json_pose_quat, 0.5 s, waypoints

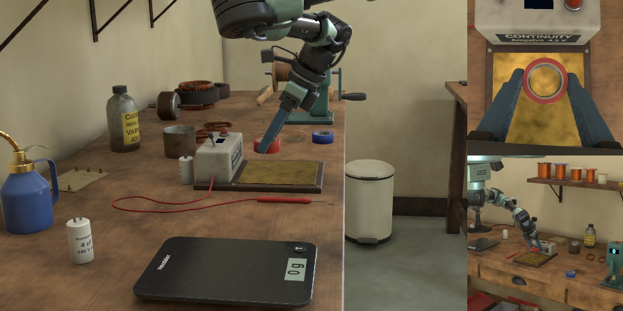R 350 -187 71, 50 -4 -87, -9 -100 0, 51. Camera 202 898 371, 19 -94 -28, -98 -18 -4
{"arm": {"position": [0.350, -0.187, 0.071], "rotation": [0.011, 0.965, -0.043, 0.258], "gripper": 0.051}}

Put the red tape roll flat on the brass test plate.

{"arm": {"position": [0.343, -0.187, 0.059], "rotation": [0.011, 0.965, -0.042, 0.257], "gripper": 0.041}}
